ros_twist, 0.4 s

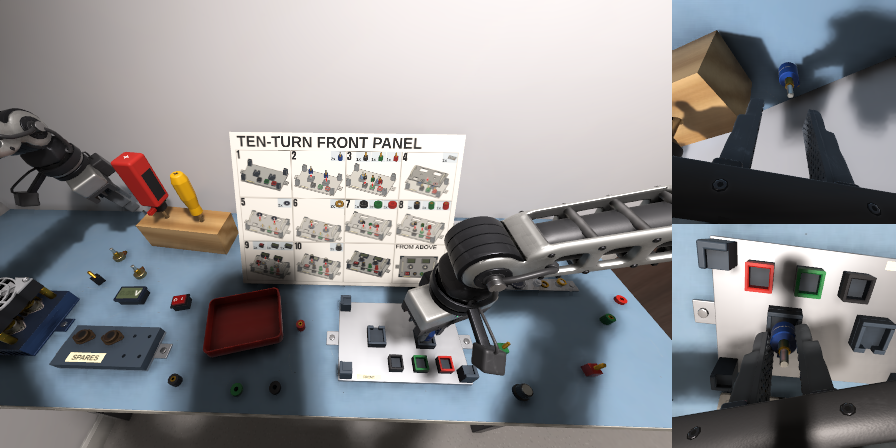R 292 -154 52, 1 0 -100, -31 95 0, 21. L 569 482 93, 31 -13 -94, 66 74 12, 35. Base. Head 0 46. Camera 121 0 477, 70 0 -72, 0 -100 0

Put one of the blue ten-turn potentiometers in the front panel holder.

right_twist: {linear: {x: 0.000, y: 0.000, z: 0.000}, angular: {x: 0.00, y: 0.00, z: 0.00}}
right_gripper: {position: 0.000}
left_twist: {linear: {x: 0.032, y: 0.001, z: -0.053}, angular: {x: -0.26, y: 0.07, z: 0.76}}
left_gripper: {position: 0.035}
cmd_vel: {linear: {x: 0.000, y: 0.000}, angular: {z: 0.000}}
head: {pan: 0.00, tilt: 0.00}
